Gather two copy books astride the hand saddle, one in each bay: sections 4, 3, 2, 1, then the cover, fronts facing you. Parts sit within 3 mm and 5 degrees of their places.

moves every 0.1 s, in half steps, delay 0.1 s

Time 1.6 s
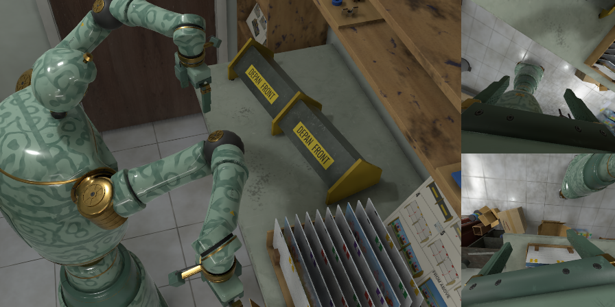C548 R492762379500600500446500584110e493721450 L471744518500600500553500415110e414702560

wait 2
Re501500502 L500502500e501496504
Re503498501 Le502492506
Re503496501 Le500486506
Re501496502 Le501484508
Re501494502 L498500501e501482508
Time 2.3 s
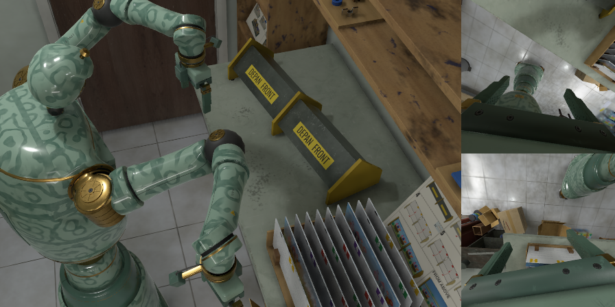C548 R492762379500600500446500584110e493721450 L472744518500600500553500415110e414701561

Re501494502 Le501482508
Re501494502 Le503482507
Re501492502 Le502482506
R498498501e499494503 L497498499e501484504
Re501496502 Le501488504
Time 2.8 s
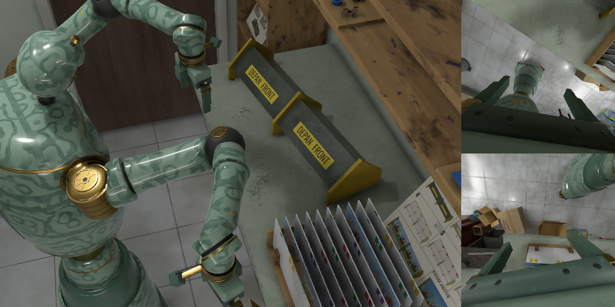C548 R492762379500600500446500584110e493719450 L471744518500600500553500415110e415696563

R500496500
hold
hold
hold
hold
R497500499 B500500501
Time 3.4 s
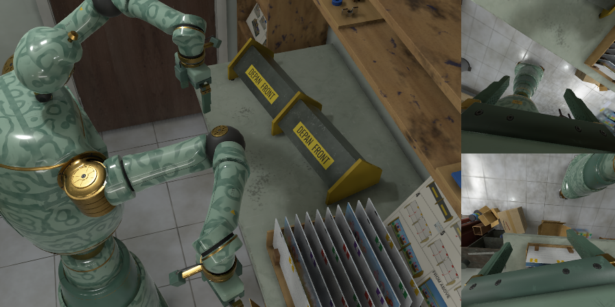C548 R492762380500600500446500584110e493718450 L471744518500600499553499415110e415694563

B502499506
B504498516
B507496527
B510494538
R501498502 B513493547
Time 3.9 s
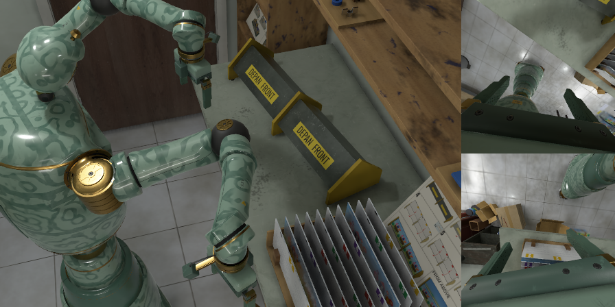C548 R500762386500600500441500581110e496718456 L471744524500600500558499419110e413694565

B515492557
B517492564
B519491571
B520490576
B521490579
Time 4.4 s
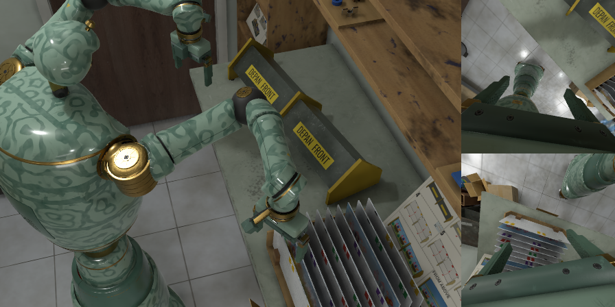C548 R528762419500600500424500565110e508718483 L468744546500600500575499434110e403694572

B521489580
B521489581
B521490579
B521490577
B520490572
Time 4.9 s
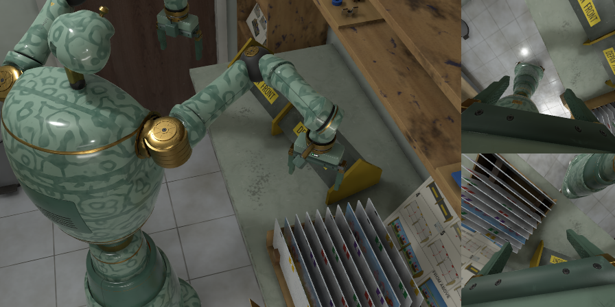C548 R551762467500600500409500541110e513718523 L457744571500600500591499459110e386694577

B518491566
B515492558
B513493549
B511494540
B508496530
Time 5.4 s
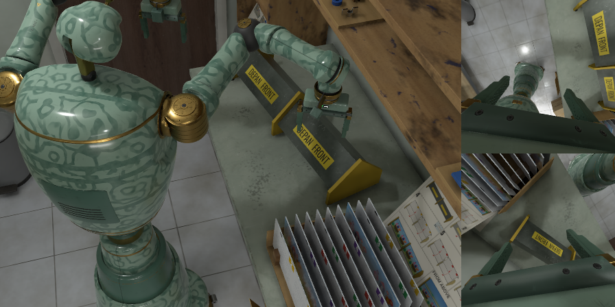C548 R558762507500600500402500520110e509718555 L444744588501600500598499479110e373694579

B505498519
B502499508
hold
hold
hold
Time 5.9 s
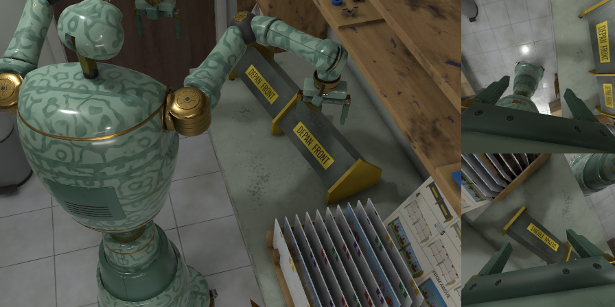C548 R559762515500600500401500515110e506718563 L441744591501600500599499484110e370694578

hold
hold
hold
hold
R504508477500494500460 L476500499
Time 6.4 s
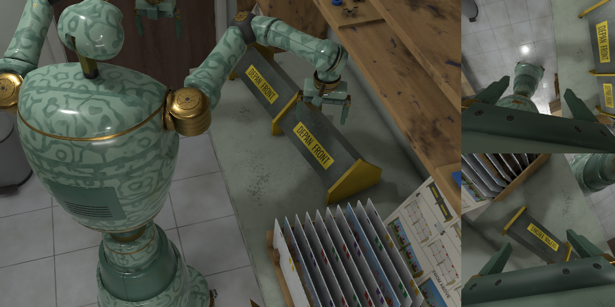C548 R559762515500600500401500515110e506718563 L441744591501600500599499484110e370694578

R511518453500488500460 L452500497
R516526427500482500460 L430498497
R518530409500476500460 L419498495
R521534401502474499460 L415498497
R523536401499474498478 L415498497
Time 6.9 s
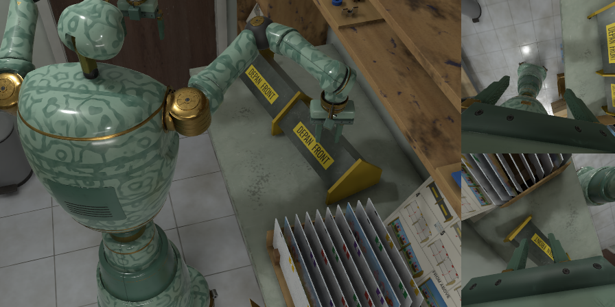C548 R563768499500600501400500500030e517717556 L425744591501600500599499484110e356693580

R525538400499474498500 L415498497
R523540401499476498500 L412498496
R521544401499480498500 L412498496
R522548403499484498500 L415498497
R522552408499488498500 L426500499
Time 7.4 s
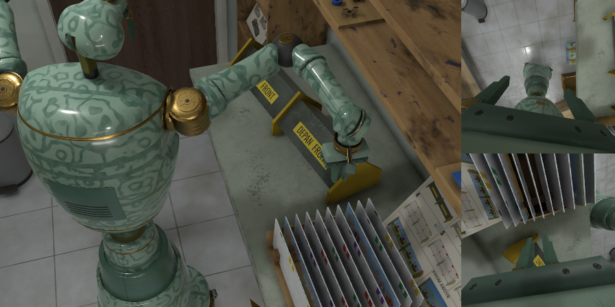C548 R569779473500600501402500479018e534718537 L403744590501600501599499484110e333694578

R522554414499490498500 L439500498
R517548429 L465498499
R514538447
R508520471
hold
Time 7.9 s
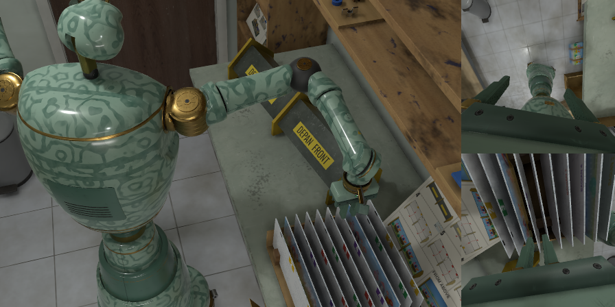C548 R574791454500600502403501474018e544724519 L393744589501600500599499484110e322695575

hold
hold
R499500498
hold
R504508488
